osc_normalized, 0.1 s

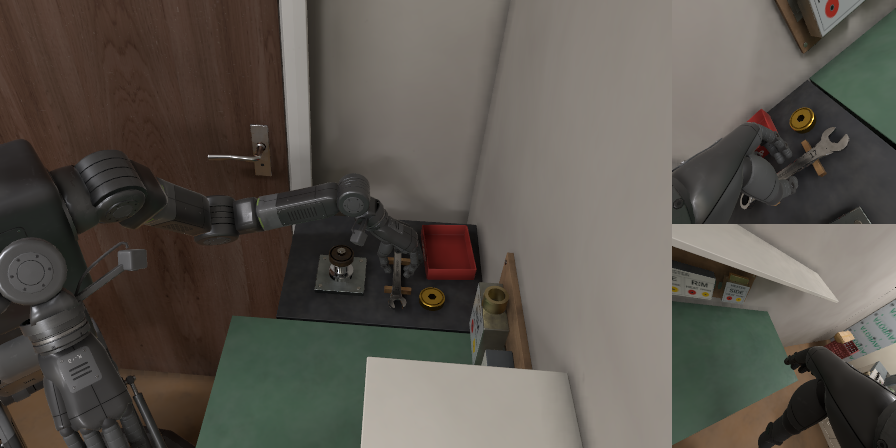R 428 82 378, 0 0 -100, 100 0 0, 96, tips 15 -12 123, 21 106 124, 4 106 125, -13 107 122, -28 104 102. L 173 743 34, 1 0 -100, -66 -75 0, 26, tips 15 -26 125, 24 -67 126, 6 -67 125, -10 -40 65, -21 -39 59. Base. Camera 884 71 1059, -60 42 -68, 57 82 0

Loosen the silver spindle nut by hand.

[0.000, 0.000, 0.000, 0.000, 0.000, 0.000, -1.00, 0.000, 0.000, 0.000, 0.000, 0.000, 0.000, 0.000, 0.000, 0.000, 0.000, 0.000, 0.000, 0.000, 0.000, 0.000, -0.012, -0.013, 0.063, 0.000, 0.000, 0.000, 0.45, 0.000, 0.000, 0.000, 0.000, 0.000, 0.000, 0.000, 0.000, 0.000, 0.000, 0.000, 0.000, 0.000, 0.000, 0.000, 0.000, 0.000, 0.000]
